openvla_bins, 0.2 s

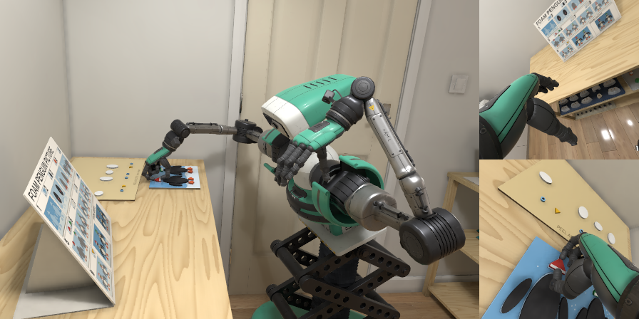R -316 83 1540, 5 95 31, -99 9 -12, 10, tips 17 30 106, 17 65 107, 6 45 65, -10 42 58, -22 41 53. L 142 39 889, -8 95 29, 95 -2 32, 96, tips 15 12 123, 21 -106 124, 4 -106 125, -13 -107 122, -28 -104 102. Base. Camera 561, 7 -95 -29

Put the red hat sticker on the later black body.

128 128 128 128 128 128 19 128 128 128 128 128 128 128 128 128 128 128 128 128 128 128 128 128 128 128 128 128 255 128 128 128 128 128 128 128 128 128 128 128 128 128 128 128 128 128 128
